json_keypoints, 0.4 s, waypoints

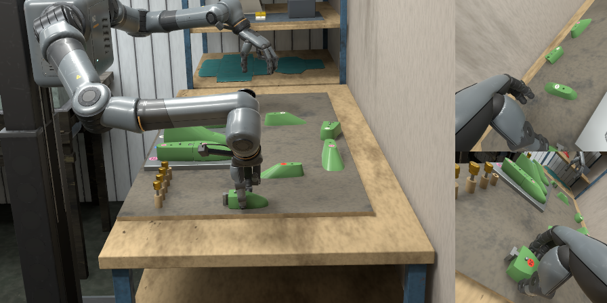R 535 -438 31, 1 1 -100, 3 100 1, 43, tips 16 16 123, 26 77 125, 6 74 125, -13 40 63. L 561 320 171, 0 0 -100, -94 35 0, 74, tips 17 -1 123, 28 -92 125, 6 -92 125, -13 -40 66. Base. Camera 610 -1866 634, -7 94 -32, 100 6 -4
{"right": {"points": [533.5, -438.9, 151.2, 533.8, -469.2, 30.9, 535.5, -405.9, 31.6], "thumb": [16.0, 15.9, 123.5], "index": [26.3, 77.1, 124.8], "middle": [5.6, 74.4, 124.5], "ring": [-13.2, 40.2, 62.8]}, "left": {"points": [561.0, 320.2, 290.7, 516.5, 336.1, 170.7, 605.0, 303.2, 170.7], "thumb": [16.5, -0.9, 123.4], "index": [27.7, -91.6, 125.0], "middle": [5.6, -92.0, 125.0], "ring": [-13.1, -40.2, 66.5]}, "base": [0.0, 0.0, 0.000]}

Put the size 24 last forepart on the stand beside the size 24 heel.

{"right": {"points": [533.5, -423.9, 166.2, 533.3, -447.0, 45.9, 534.2, -398.2, 46.5], "thumb": [18.4, 35.5, 120.4], "index": [25.3, 66.5, 122.9], "middle": [5.6, 66.2, 122.6], "ring": [-13.2, 40.8, 58.3]}, "left": {"points": [561.7, 319.2, 290.6, 516.9, 336.0, 170.8, 605.2, 302.0, 170.4], "thumb": [16.6, 0.0, 123.4], "index": [27.2, -91.8, 125.0], "middle": [5.6, -92.6, 125.0], "ring": [-13.2, -40.2, 66.6]}, "base": [0.0, 0.0, -0.001]}
